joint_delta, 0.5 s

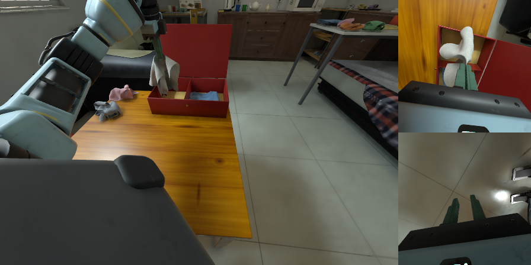R joints 95 49 -74 121 60 -89 -21, 463 -203 427, 0 1 -100, -100 1 0, 27. L joints 142 71 -59 70 69 -115 -55, 554 640 796, 14 16 -98, 70 68 21, 2. Torso joints 81. Base. Head 50 45. Camera 280 62 956, 46 54 -71, 77 -64 0

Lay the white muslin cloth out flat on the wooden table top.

R472492528491492487486500 L477505495506508520508501 T512 B500500500
